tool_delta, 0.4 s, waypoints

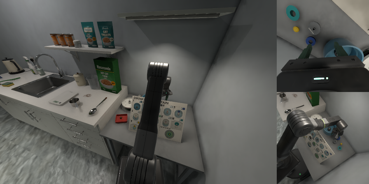R 247 600 723, 0 100 0, -91 0 -41, 76. Base. Camera 720, 0 57 82, 100 0 0

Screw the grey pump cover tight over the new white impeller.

R541467541500501455500 B500500500
